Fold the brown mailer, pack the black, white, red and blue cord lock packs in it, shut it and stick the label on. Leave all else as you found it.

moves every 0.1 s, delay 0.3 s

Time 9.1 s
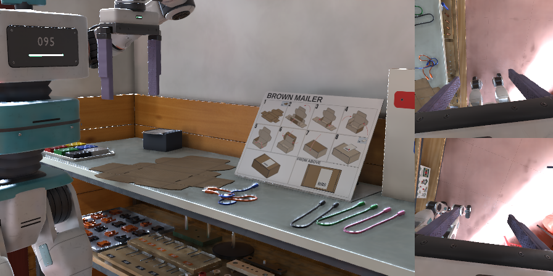C510 R385532465500600500443500418128e311472473 L461528526500600500443500418128e479471598

B500500565
B499500569
B499500573
B500500576
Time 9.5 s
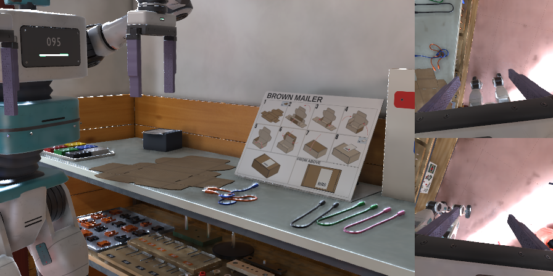C510 R410532470500600500460500408128e339472463 L472528545500600500460500408128e474471622

L500500501 B500500578
B499500579
B499500581
B500500582
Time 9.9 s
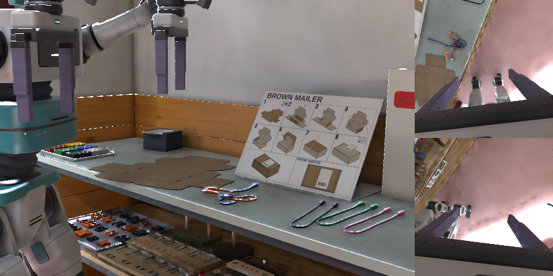C510 R436532482500600500482500402128e369472459 L480528569500600500482500402128e464471645

R501500500 B500500582
B500500581
B499500579
B499500578
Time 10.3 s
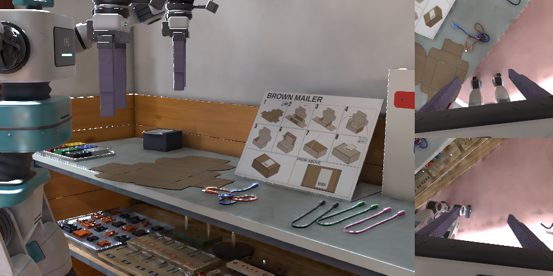C510 R462532502500600500508500400128e403472462 L482528597500600500508500400128e447471667

B500500576
B500500573
R500500500 B500500569
B500500565
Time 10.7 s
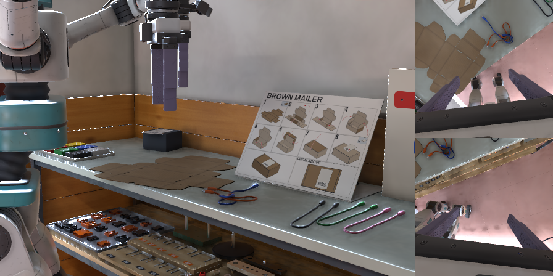C510 R481532526500600500532500405128e433472474 L476528624500600500532500405128e427471683

B499500560
B499500555
R500500499 B500500550
L501500499 B500500545
